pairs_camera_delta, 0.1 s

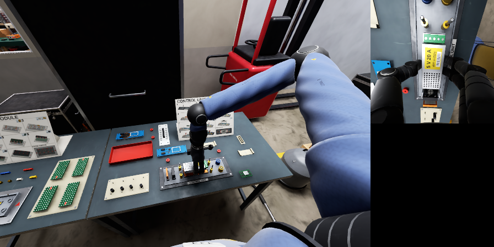R 60 236 774, 1 73 69, 19 67 -72, 44, tips 0 -33 176, 15 33 178, -15 33 178. Base. Head -12 43. Camera 781, 0 -73 -69

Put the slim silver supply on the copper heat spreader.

position x=+0 y=+11 z=+11 rotation rx=+0.1 ry=-0.2 rz=+0.2 grip=-15 thumb thumb_x=+0 thumb_y=+26 thumb_z=-9 index index_x=+0 index_y=-22 index_z=-6 middle middle_x=+0 middle_y=-22 middle_z=-6 | base forward=+0 left=+0 turn_left=+0.0 | head pan=-0.1 tilt=+0.0
